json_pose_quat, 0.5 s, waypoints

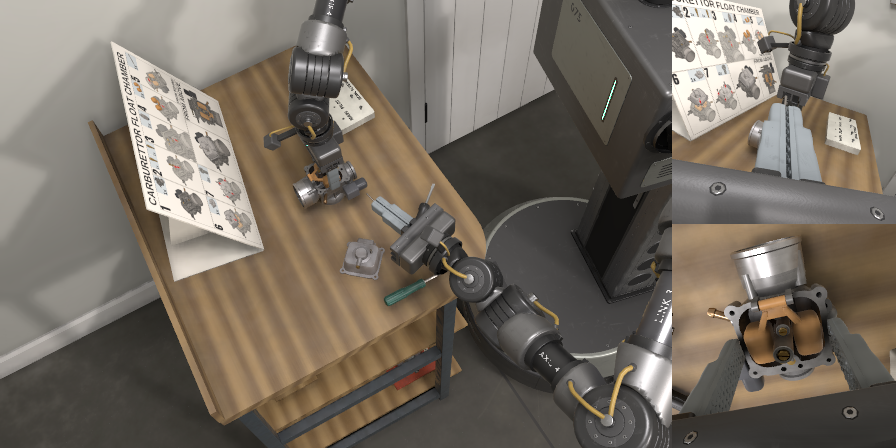R 574 -127 867, 0 0 -100, 21 -98 0, 69. L 509 63 987, 50 -87 0, -87 -50 0, 1. Base. Camera 623 654 1989, -3 -50 -86, -96 26 -12
{"right": {"position": [0.574, -0.127, 0.867], "rotation": [0.001, 0.995, 0.104, -0.002], "gripper": 0.069}, "left": {"position": [0.509, 0.063, 0.987], "rotation": [0.354, 0.611, -0.355, 0.613], "gripper": 0.001}, "base": [0.000, 0.000, 0.000]}

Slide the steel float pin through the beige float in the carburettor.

{"right": {"position": [0.574, -0.128, 0.892]}, "left": {"gripper": 0.000}}
